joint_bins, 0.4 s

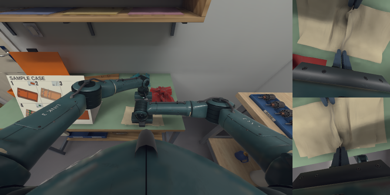R joints 60 11 -93 92 52 -82 86, 393 21 14, 14 0 -99, -2 -100 0, 3. L joints 73 -1 -103 42 94 -75 -137, 524 19 14, -14 0 -99, 1 100 0, 5. Torso joints 469. Base. Head 0 48. Camera 107 0 576, 67 0 -74, 0 -100 0

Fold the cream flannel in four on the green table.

128 129 128 129 127 129 128 0 128 127 128 127 127 128 128 0 128 128 128 128 128 128
